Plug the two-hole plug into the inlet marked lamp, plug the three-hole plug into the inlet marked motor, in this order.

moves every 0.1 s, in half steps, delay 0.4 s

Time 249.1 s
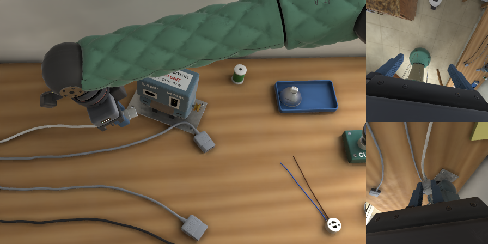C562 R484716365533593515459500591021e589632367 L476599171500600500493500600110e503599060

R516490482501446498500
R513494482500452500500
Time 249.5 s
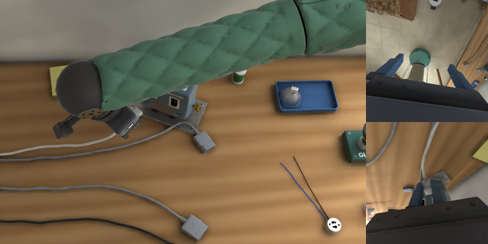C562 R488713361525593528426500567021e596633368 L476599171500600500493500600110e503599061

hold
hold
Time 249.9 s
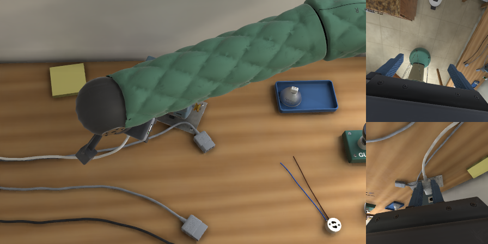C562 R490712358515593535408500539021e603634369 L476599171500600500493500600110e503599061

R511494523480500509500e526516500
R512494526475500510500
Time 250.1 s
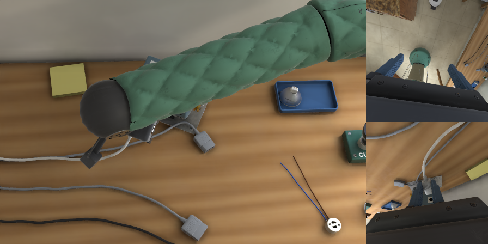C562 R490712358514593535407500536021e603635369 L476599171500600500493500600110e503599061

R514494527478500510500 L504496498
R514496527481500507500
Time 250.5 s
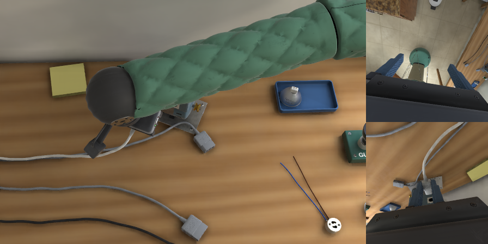C562 R491712361511596528407500536021e609637369 L476599171500600500493500600110e503599061

R508496517499500502500
R507496511
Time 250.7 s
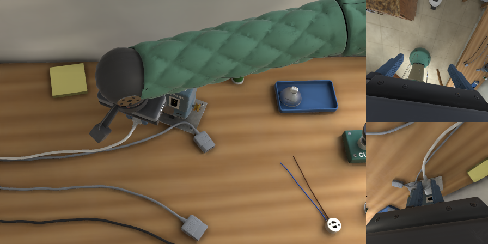C562 R492712364507598519407500536021e613638369 L477599171500600500493500600110e503599061

R508496510
R506496509
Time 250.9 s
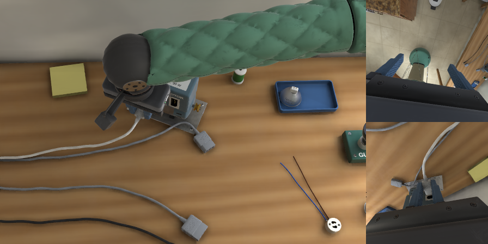C562 R493712366505599514406500535021e616639369 L477599171500600500493500600110e503599061

R506496506
R504496505
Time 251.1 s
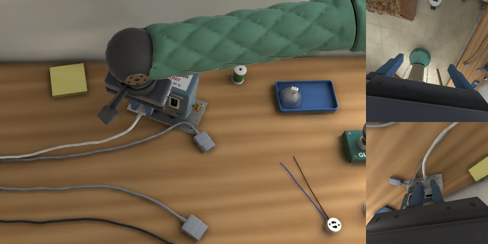C562 R494712368505599514406500535021e617639369 L476599171500600500493500600110e503599061

hold
hold
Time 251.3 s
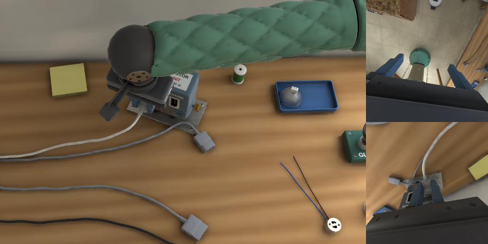C562 R494711369505599514406500535021e618639369 L476599171500600500493500600110e503599061

hold
R503496502
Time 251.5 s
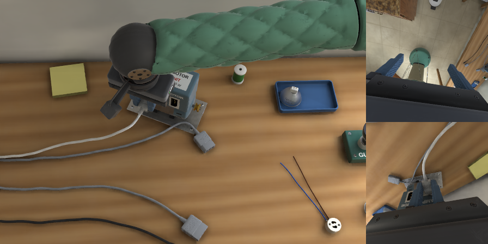C562 R495711370505599514406500535021e618640369 L476599171500600500493500600110e503599061

R506496506
R506496509
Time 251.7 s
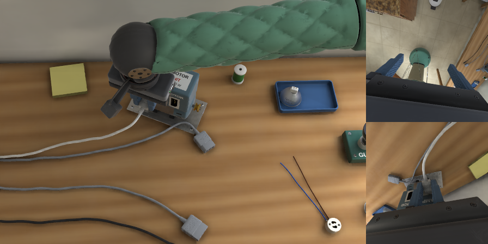C562 R495711371505599513406500535021e618640369 L476599171500600500493500600110e503599061

R508496510
R507496511
R508496514
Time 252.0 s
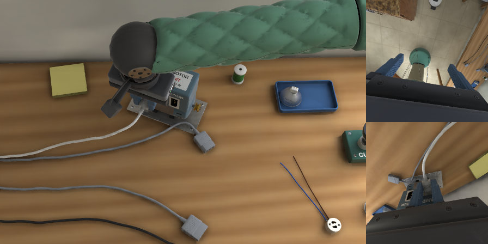C562 R495711371505599513406500535021e618640369 L476599171500600500493500600110e503599061

R508496517
R510496518
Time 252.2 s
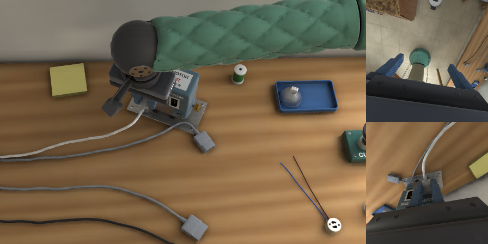C562 R495711371505599513406500535021e619640369 L476599171500600500493500600110e503599061

R509496515 L504496498
R509496520
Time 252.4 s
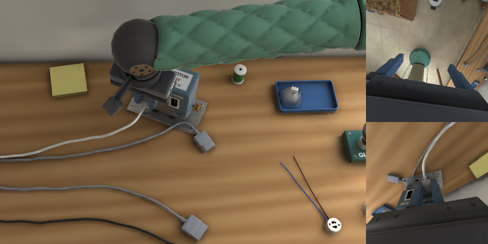C562 R495711372504599512406500535021e619640369 L476599171500600500493500600110e503599061

R503496499503500499500 L504498500
hold
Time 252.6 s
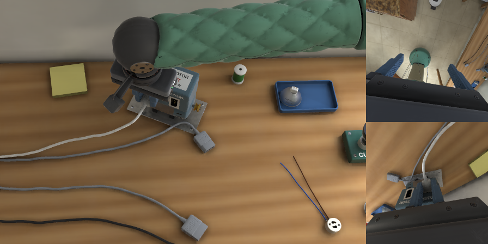C562 R496711372504599512406500535021e619640369 L476599171500600500493500600110e503599061

R504496500
R504496500
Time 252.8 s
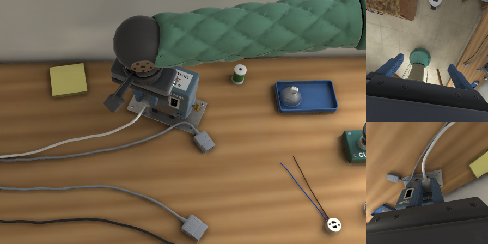C562 R496711372504599511406500535021e620640369 L476599171500600500493500600110e503599061

L503496492
R503496502
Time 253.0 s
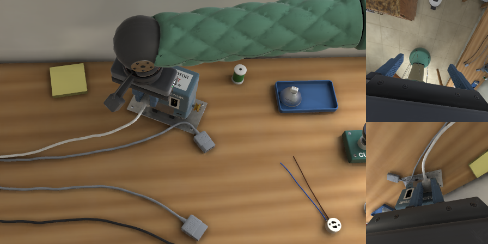C562 R496711372504599512406499535021e620640369 L476599171500600500493500600110e503599061

R503496502504500498500
R503496499
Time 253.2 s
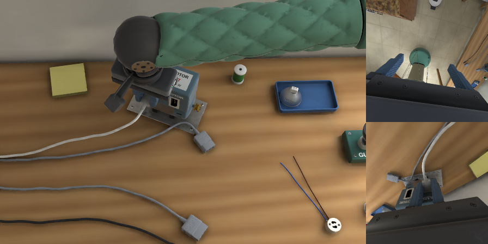C562 R496711372504599512406499535021e620640369 L477599172500600500493500600110e503599062

R502496497
hold
